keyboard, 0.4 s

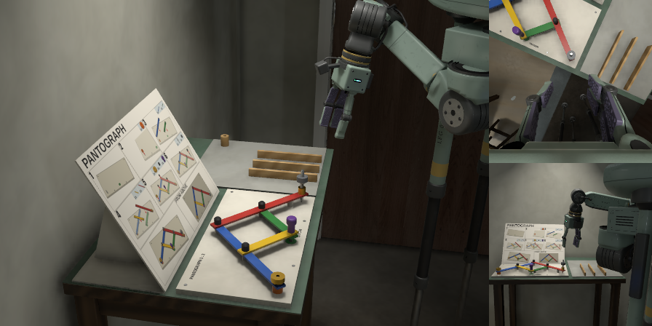R 207 509 1297, -23 97 -5, -20 0 98, 60. Base. Camera 706, 0 42 91, 100 0 0

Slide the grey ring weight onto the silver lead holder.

esc
